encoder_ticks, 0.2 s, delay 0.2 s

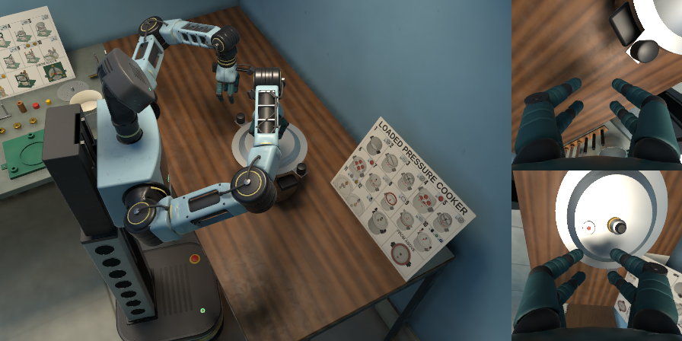R joints 108 11 -80 83 104 -102 51, 438 25 290, 4 3 -100, 91 41 5, 34, tips 18 -25 131, 19 25 131, -19 24 131, -19 -24 131. L joints 109 78 -87 125 -74 105 -64, 364 297 233, 0 0 -100, -41 -91 0, 39, tips 18 28 131, 19 -28 131, -19 -27 131, -19 27 131. Torso joints 648. Base. Camera 203 -863 1282, 13 61 -78, 98 -22 0
3279,2172,1134,2997,3237,884,2631,34,18,-25,131,19,25,131,-19,24,131,-19,-24,131,3290,2930,1060,3469,1207,3248,1315,39,18,28,131,19,-28,131,-19,-27,131,-19,27,131,648,0,0,2048

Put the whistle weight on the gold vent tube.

3243,2455,1120,3363,3278,913,2706,35,18,-25,131,19,26,131,-19,25,131,-19,-25,131,3289,2932,1060,3469,1206,3248,1313,40,18,28,131,19,-28,131,-19,-27,131,-19,27,131,649,0,0,2048
